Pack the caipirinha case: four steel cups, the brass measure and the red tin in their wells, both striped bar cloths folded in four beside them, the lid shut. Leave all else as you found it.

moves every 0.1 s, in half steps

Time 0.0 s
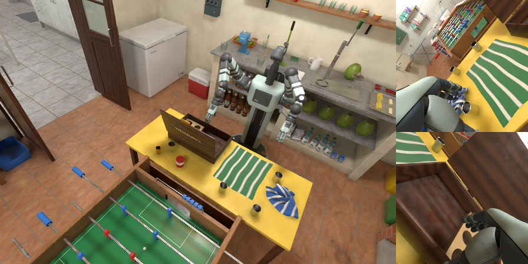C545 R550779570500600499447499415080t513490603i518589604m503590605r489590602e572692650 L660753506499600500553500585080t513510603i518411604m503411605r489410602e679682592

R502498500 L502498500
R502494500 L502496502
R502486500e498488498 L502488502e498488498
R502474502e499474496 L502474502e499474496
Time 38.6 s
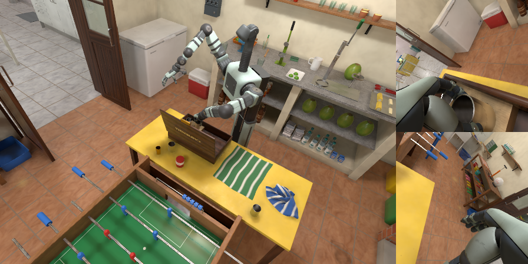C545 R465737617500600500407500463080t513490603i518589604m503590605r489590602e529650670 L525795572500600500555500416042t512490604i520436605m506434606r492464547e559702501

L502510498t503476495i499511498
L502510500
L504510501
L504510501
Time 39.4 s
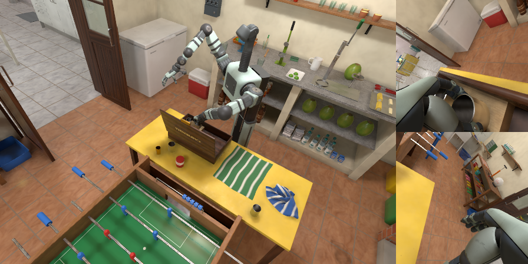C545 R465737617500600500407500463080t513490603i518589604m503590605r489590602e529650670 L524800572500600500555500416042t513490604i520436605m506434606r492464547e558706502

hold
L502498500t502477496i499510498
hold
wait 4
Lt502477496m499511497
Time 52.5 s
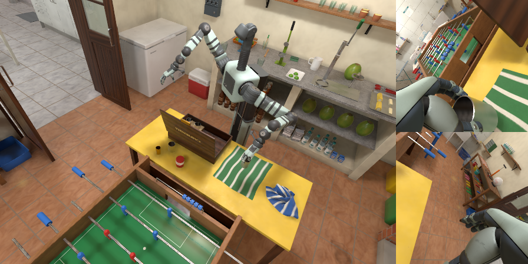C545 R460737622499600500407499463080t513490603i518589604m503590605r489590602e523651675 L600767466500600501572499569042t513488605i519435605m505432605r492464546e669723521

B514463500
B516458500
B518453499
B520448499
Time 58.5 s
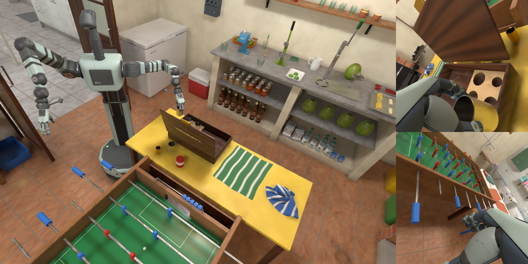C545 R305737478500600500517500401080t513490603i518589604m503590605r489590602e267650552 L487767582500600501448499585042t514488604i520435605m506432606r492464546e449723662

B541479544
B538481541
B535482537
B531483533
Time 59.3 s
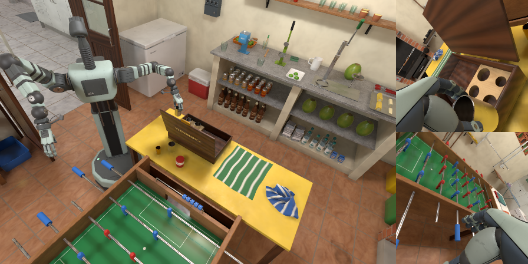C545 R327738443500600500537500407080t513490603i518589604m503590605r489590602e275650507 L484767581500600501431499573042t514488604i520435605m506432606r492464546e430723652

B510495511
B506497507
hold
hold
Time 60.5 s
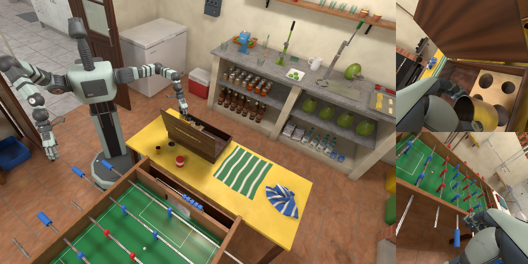C545 R330737440500600500539499408080t513490603i518589604m503590605r489590602e277650502 L495772571499600501444499583042t514488604i520435605m506432606r492464546e441721642

L569526435500534498500
L566524438500532498500
L558526447498526500500
L538536467498516500500
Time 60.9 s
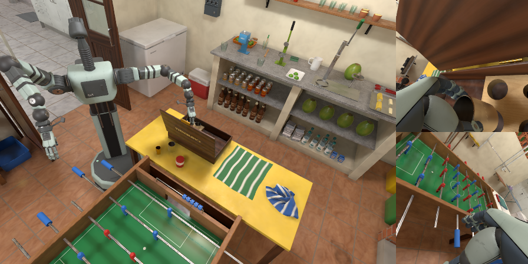C545 R330737439500600500539500408080t513490603i518589604m503590605r489590602e276650502 L510779557499600501466499594042t514488604i520435605m506432606r492464546e456714624

L513546488500506498500
L500546500
L497536504
L495520503t501480496i498509499m500511498
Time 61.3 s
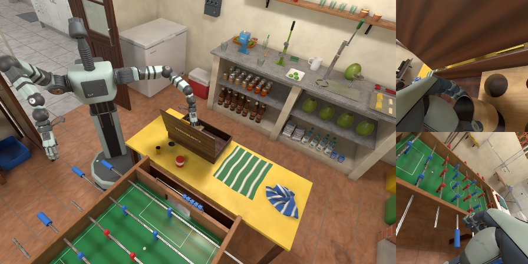C545 R330737440500600499539499408080t513490603i518589604m503590605r489590602e276650503 L513789555500600501469499595042t514488604i520435605m506432606r492464546e459713619

Lt501483497i499507499m500509498
hold
Li499508499
Lt500482497m500510498
Lt501477495i498511498m499512497
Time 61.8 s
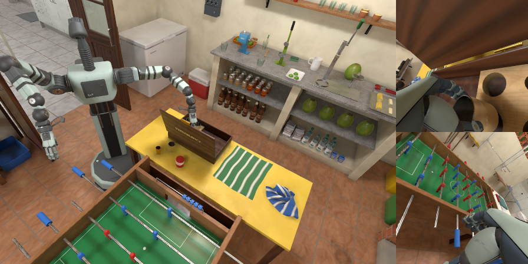C545 R330737439500600500539500408080t513490603i518589604m503590605r489590602e276650502 L513790555500600501469499595042t514488604i520435605m506432606r492464546e459713619

Lt501473494i498513498m499514497
L498496502t501470492i498514497m500515496
hold
Lt501471492
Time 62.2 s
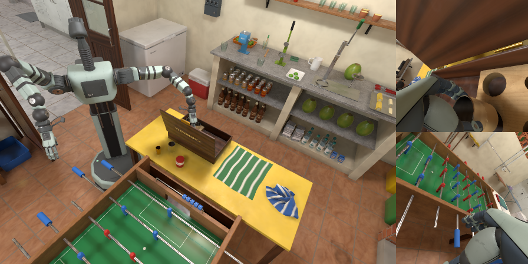C545 R330737440500600500539499408080t513490603i518589604m503590605r489590602e276650502 L513790555500600501469499595042t514488604i519435605m505432606r492464546e459713619

Lt501474494i499512498m500513497
Lt500481496i499509499m500510498
L497498504t500482497i499508499
L500498508t500483497i499507499m500509498
L502500509t500484497
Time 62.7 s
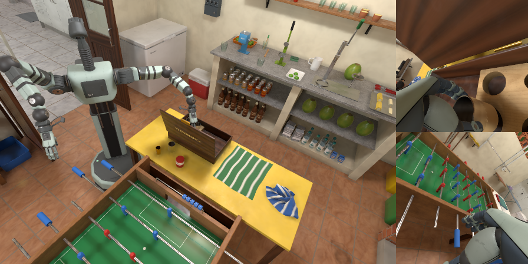C545 R330737440500600500539500408080t513490603i518589604m503590605r489590602e276650502 L513790556500600501468499595042t513488604i519434605m505432606r492464546e459713619

hold
Lt500480496i499509498m500511497
Lt501475494i499512498m500513496
Lt501472493i499513498m500515496
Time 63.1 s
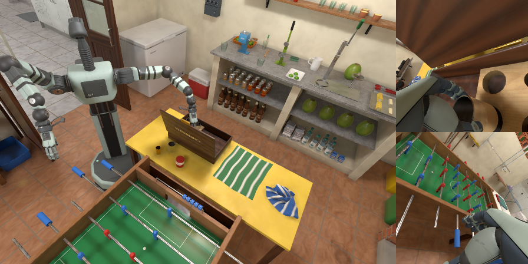C545 R330737440500600500539500408080t513490603i518589604m503590605r489590602e276650502 L513790557500600501468499595042t513488604i519435605m505432605r492464546e459713619

Lt501470492i499514498
L498500502
L498502502t501471492
L496506501t501478496i499509499m500511498
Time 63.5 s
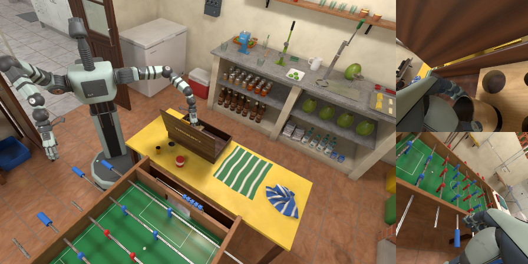C545 R330737440500600500539499408080t513490603i518589604m503590605r489590602e276650502 L513791557500600501468499595042t513488604i520435605m505432605r492464546e459713619

L496508501t501482497i499508499m500510498
L498508500t500484497i499507499m501509498
L498508500t500482497i499508499m501510498
L496508501t501480496i499509498m500511497
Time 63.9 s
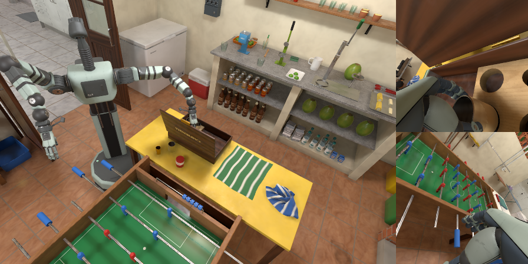C545 R330737440500600500539499408080t513490603i518589604m503590605r489590602e276650502 L513793557500600501469499595042t513489604i520435605m506432605r492464546e459713618

L498498502t502474494i499512498m500513497
Lt502471493i498512498m499514497
hold
hold
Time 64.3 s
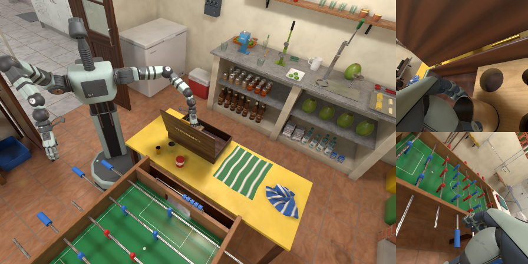C545 R330737439500600500539500408080t513490603i518589604m503590605r489590602e276650502 L513793557500600501468499595042t513488604i519435605m505432606r492464546e459713618

hold
hold
hold
L498494500t502474494i499512498
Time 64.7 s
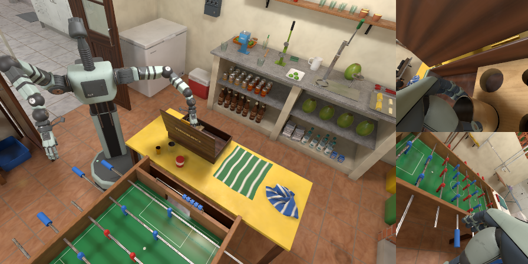C545 R330737440500600500539499408080t513490603i518589604m503590605r489590602e276650502 L513793557500600501468499595042t513488604i519435605m505432606r492464546e459713618

L498492500t501475494i499511498m501513497
L496492501t501476495m501512497
L494494501t501477495i499510498
L494498501
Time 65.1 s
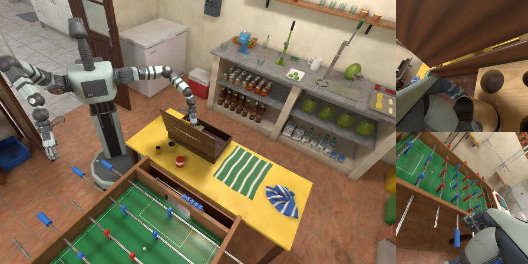C545 R330737440500600500539500408080t513490603i518589604m503590605r489590602e276650502 L513792556500600501469499595042t513488604i520435605m505432606r492464546e459713619

L496504501
L495510503
L498510502
L498498502
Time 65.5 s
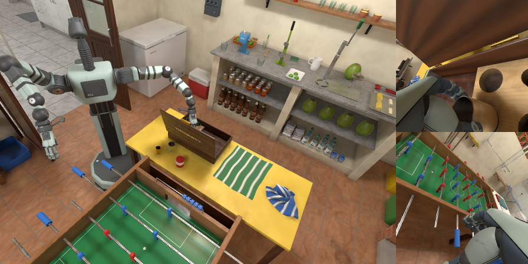C545 R330737440500600499539499408080t513490603i518589604m503590605r489590602e276650502 L513793557500600501468499595042t513489604i519436605m505432605r492464546e459713618

hold
L498498500
hold
hold
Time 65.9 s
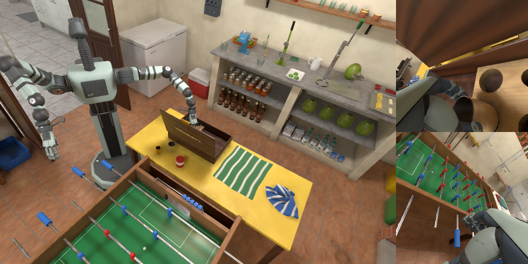C545 R330737440500600500539500408080t513490603i518589604m503590605r489590602e276650502 L513793557500600501469499595042t512489604i519436605m505432605r492464546e459713618

hold
Lt502475494
L496494499
L496492501
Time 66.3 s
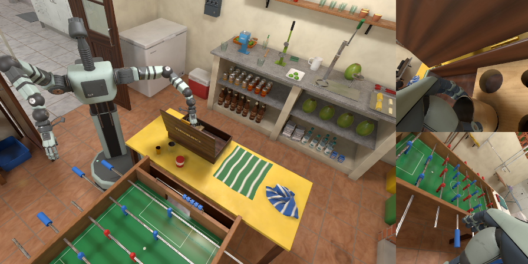C545 R330737440500600500539500408080t513490603i518589604m503590605r489590602e276650502 L513793556500600501469499595042t513488604i520435605m505432605r492464546e459713619

L498492502
L499496504
L499500504
L499506504
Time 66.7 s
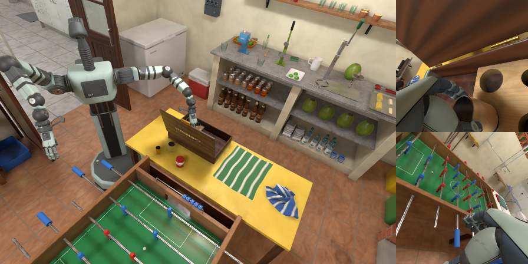C545 R330737440500600500539499408080t513490603i518589604m503590605r489590602e276650502 L513793557500600501468499595042t513488604i520435605m505432605r492464546e459713619

L498508502
L496508501t502477495
L496508501
L498508502
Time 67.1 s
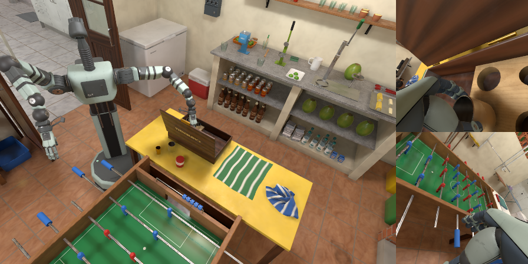C545 R330737440500600500539499408080t513490603i518589604m503590605r489590602e276650502 L513795557500600501469499595042t513488604i520435605m505432605r492464546e459713618

L498508502
L498508502
L498508502
L498508502
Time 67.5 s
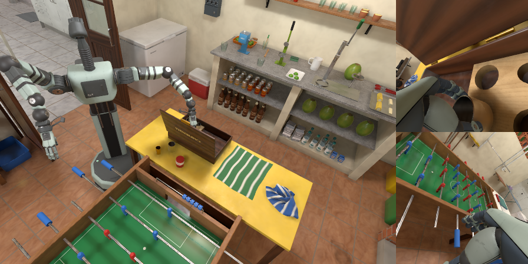C545 R330737440500600500539499408080t513490603i518589604m503590605r489590602e276650502 L513798557500600501469499595042t513488604i520435605m505432605r492464546e460713617

L498510502
L496508501
L496508499
L498508500
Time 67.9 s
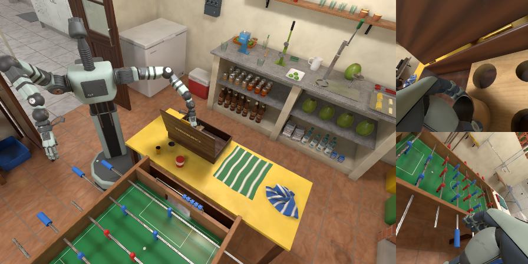C545 R330737440500600499539499408080t513490603i518589604m503590605r489590602e276650502 L513800557500600501469499595042t514488604i520435605m505432605r492464546e460712615

L498496502
hold
hold
hold
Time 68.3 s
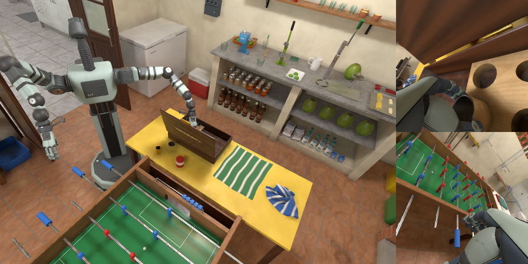C545 R330737439500600500539500408080t513490603i518589604m503590605r489590602e276650502 L513799557500600501469499595042t514488604i520435605m505432605r492464546e460713616

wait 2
Lt500483497i499507499m500509498
Lt500495500i500502500m500503500
Lt500501500i500499500m500499500
hold
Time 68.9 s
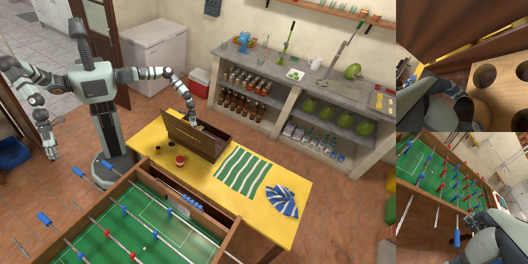C545 R330737440500600500539499408080t513490603i518589604m503590605r489590602e276650502 L513799557500600501469499595044t514490604i520434605m505432606r492464546e460713616

Li500499500m500499500
Lt500500499i500499500m500499500
Lt500503500i500496500m500496500
Lt500507500i500493500m500493500r500501503
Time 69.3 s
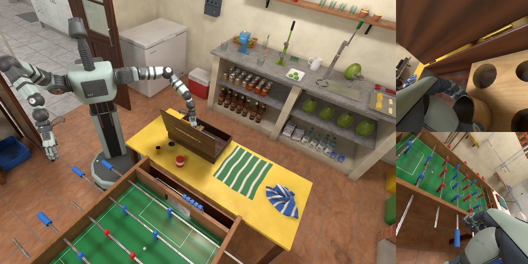C545 R330737440500600500539500408080t513490603i518589604m503590605r489590602e276650502 L513799557500600501469499595049t514492604i520431605m505428605r492464546e460713616

L498498502t499509500i500490500m500491500r500502505
Lt499506500i500493500m500494500r500502506
Lm500498500r500501505
Lt499500500m500501500r500500504
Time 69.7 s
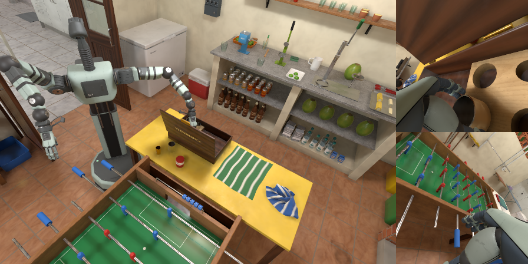C545 R330737440500600500539499408080t513490603i518589604m503590605r489590602e276650502 L513800557500600501469499595064t513499604i520423605m505422606r492466553e460713616

L498492502r500500503
L498468502
L491448502500500502500
L464444507502498509500
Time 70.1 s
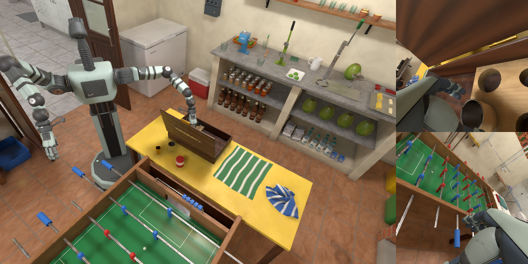C545 R330737439500600500539500408080t513490603i518589604m503590605r489590602e276650502 L511792557498600501468499595063t512499604i520423605m505423606r492466555e459713619

L436446511505494515500
L417454517506492520500
L408464520505492524500
L405468517505492524500
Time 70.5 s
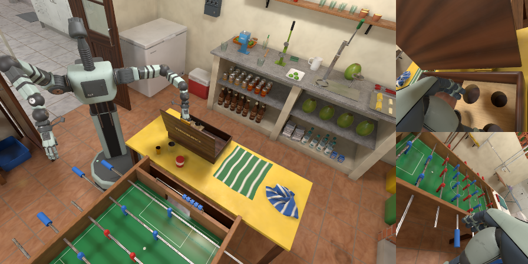C545 R330737440500600500539499408080t513490603i518589604m503590605r489590602e276650502 L492783561483598504463490593063t512499604i520423605m505423606r492466555e453716629

L403472515505490524500
L401476512505488524500
L402478508504484521500
L400482502503478517500
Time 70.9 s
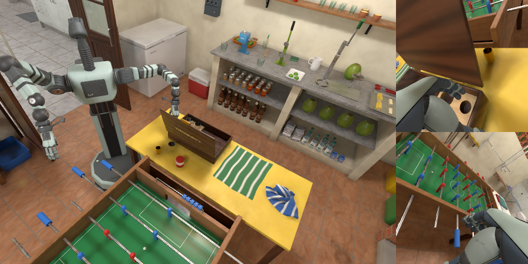C545 R330737440500600500539500408080t513490603i518589604m503590605r489590602e276650502 L470778563467594504455480587063t512499604i520423605m505423606r492466555e446719637

L398488497501474515500
L400496487500470510500
L405502474499470506500
L410506459499478504500
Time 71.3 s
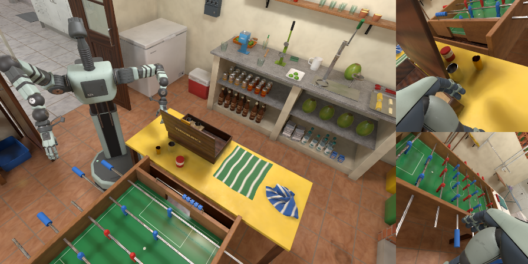C545 R330737440500600499539499408080t513490603i518589604m503590605r489590602e276650502 L449778558461592497439477576063t512499604i520423605m505423606r492466555e440722642

L420510442499488504500
L435514427498500502500
L454516417499506496500
L482520410500498488500
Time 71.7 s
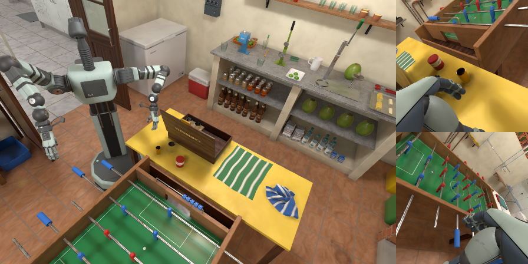C545 R330737439500600500539500408080t513490603i518589604m503590605r489590602e277650502 L437781540463593496438479576063t512499604i520423605m505423606r492466555e453717628

L506522411502486482500
L521522419505478477500
L528522426505476475500
L532520433505476477500
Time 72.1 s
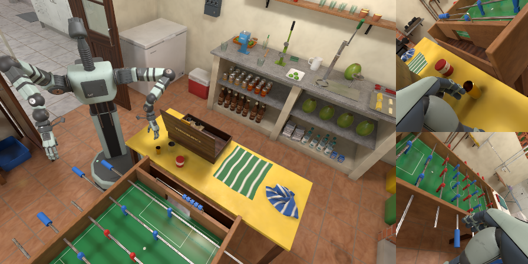C545 R330737439500600500539500408080t513490603i518589604m503590605r489590602e276650502 L444787522481598495424488564063t512499604i520423605m505423606r492466555e466703593

L533518438507474477500
L534516446506476479500
L530514453506480481500
L522510464505484485500e473504415
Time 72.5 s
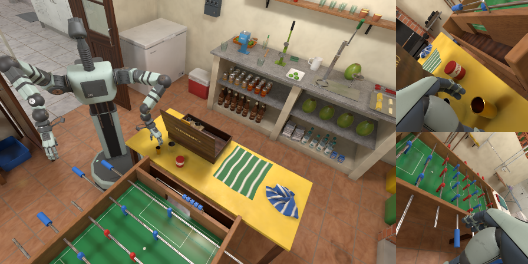C545 R330737439500600500539500408080t513490603i518589604m503590605r489590602e276650503 L451791510496600498413498550063t512499604i520423605m505423606r492466555e461698564

L515506477504488489500
L508502489
hold
hold
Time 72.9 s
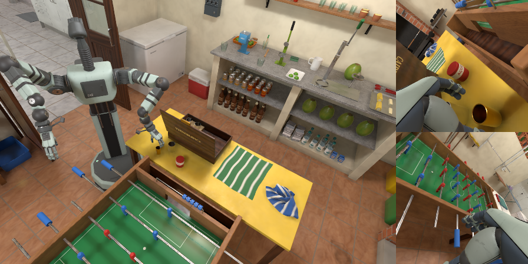C545 R330737439500600500539499408080t513490603i518589604m503590605r489590602e276650503 L453791508500600500411500546063t512499604i520423605m505423606r492466555e459699557

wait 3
L500500502
hold
hold
L500502502t500498500i500501500
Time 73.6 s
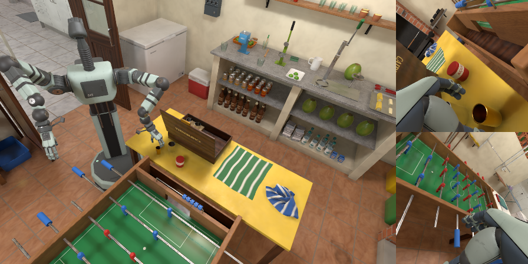C545 R330737439500600500539500408080t513490603i518589604m503590605r489590602e276650503 L453791508500600500411500546063t512499604i520423605m505423606r492466555e459699557

L501516504t500495500i500504500m500504499
L501532506t500495501i500503501m500502500
L501540504t501486500i500507500m500507499r500500498
L500540502t500499500i500502500m500502500r500501500
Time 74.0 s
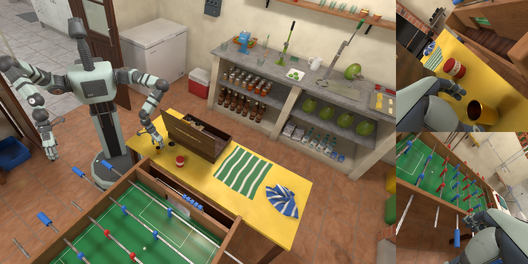C545 R330737439500600500539499408080t513490603i518589604m503590605r489590602e276650503 L454798509500600500411500546053t513492605i520427606m505426605r492466555e459702556

L498536502t500494500i500503500m500504500r500500499
L498528502t500505500i500498500m500499501r500500501
L498514502t500504500m500499500
hold
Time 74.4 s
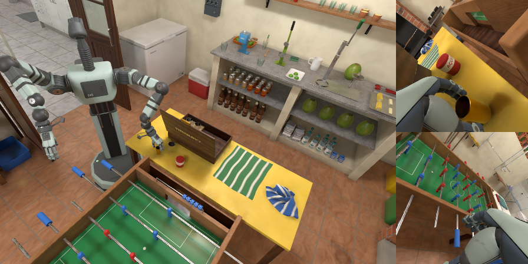C545 R330737439500600500539500408080t513490603i518589604m503590605r489590602e276650503 L454804509500600500411500546051t513492605i520428605m505428605r492466555e458706555

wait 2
Lt500498500i500501500m500502500
Lt500495500i500505500m500505500
Lt500491500i500508500m500509500
Lt500489500i500511500m500510500
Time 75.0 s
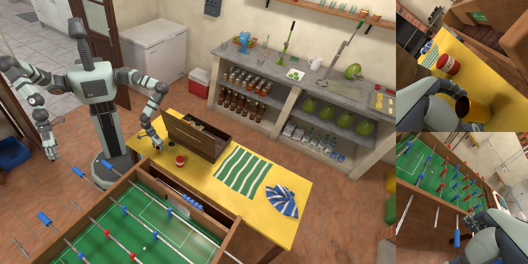C545 R330737439500600500539499408080t513490603i518589604m503590605r489590602e276650503 L453804509500600500411500546045t513490605i520432605m505432605r492466555e458706555

Lt500489500i500511500m500511500
L500500502t500499500i500502500m500502500
Lt500493498i500503499m500503499r500500499
Lt501482495i499507498m500507497r500500498
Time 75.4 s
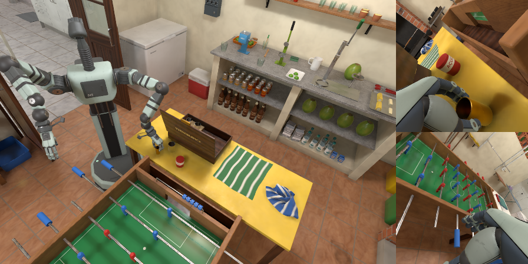C545 R330737439500600500539499408080t513490603i518589604m503590605r489590602e276650503 L454804509500600500411500546032t513483605i520439605m505438605r492466555e458706555

Lt502473491i499513497m499512496
Lm499512496r500500498
Lt503475491i498515496m499515495r500500498
Lt503475492r500500498
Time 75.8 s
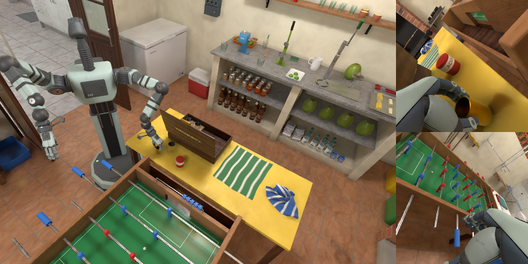C545 R330737439500600500539500408080t513490603i518589604m503590605r489590602e276650503 L454804509500600500411500546028t513480604i520440605m505439605r492466553e458706555

Lr500500498
Lr500500498
hold
L498494502t502474491m500513496r500500498
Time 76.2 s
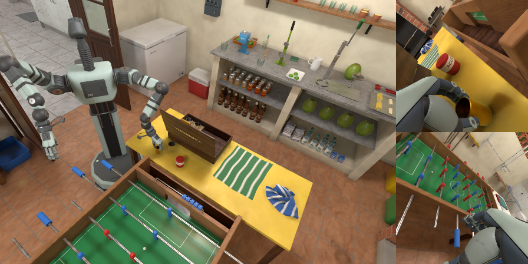C545 R330737439500600500539500408080t513490603i518589604m503590605r489590602e276650503 L454804509500600500411500546028t513481604i520440605m504440605r492466550e458706555

L500472502
L499452506
L490454527498512500500r500499498e519482545
L484466550498526500500e529488577
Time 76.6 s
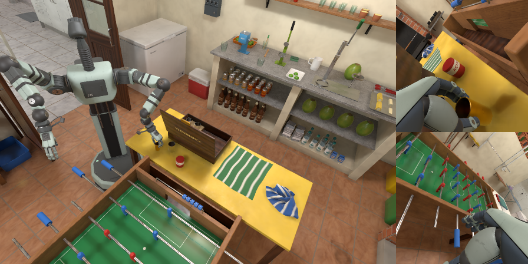C545 R330738439500600500539500408080t513490603i518589604m503590605r489590602e276650503 L452796512500600499415500552028t513481604i520440605m504440605r492466548e460702560

L481476561496532499500e530496600
L478484565496534499500
L480488567496534501500t501474491r500499499
L480488565496534501500
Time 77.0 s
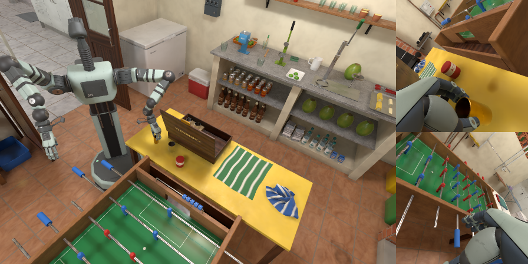C545 R330737439500600500539500408080t513490603i518589604m503590605r489590602e276650503 L448793527499600496431502572028t513481604i520440605m504440605r492465547e466704588

L480486565496534499500
L483486570496534497500e438562681
L486486577497534495500
L491484584497536493500
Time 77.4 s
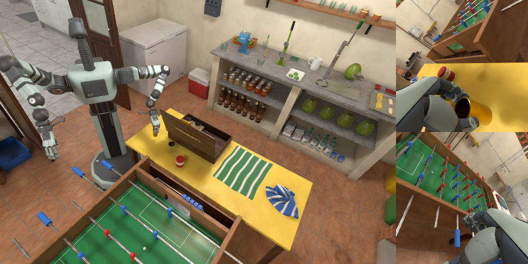C545 R330737440500600500539500408080t513490603i518589604m503590605r489590602e276650503 L445790543500600494451505587028t512481604i520441605m504440605r492464546e453717628

L503480584497536493500
L521474584499534494500
L545464567500526498500
L569456541502518502500
